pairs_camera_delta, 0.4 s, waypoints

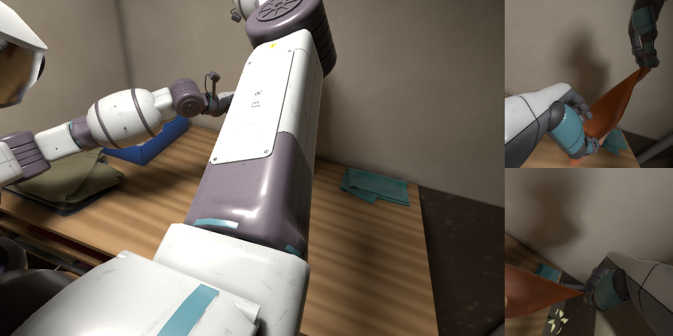R 159 -328 850, 44 90 -3, 73 -34 59, 0, tips 21 55 152, 30 70 154, 6 57 153. L 43 -151 923, 83 53 14, -22 55 -80, 42, tips 21 -27 153, 29 -89 155, 6 -90 155. Base. Camera 683, 9 -81 -58

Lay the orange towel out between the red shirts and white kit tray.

R: position x=+0 y=+0 z=+0 thumb thumb_x=+5 thumb_y=+30 thumb_z=-15 index index_x=-1 index_y=-22 index_z=-10 middle middle_x=+1 middle_y=-8 middle_z=-5 | L: position x=+45 y=+28 z=+6 grip=-1 thumb thumb_x=+0 thumb_y=+0 thumb_z=+0 | base forward=+0 left=+0 turn_left=+0.0
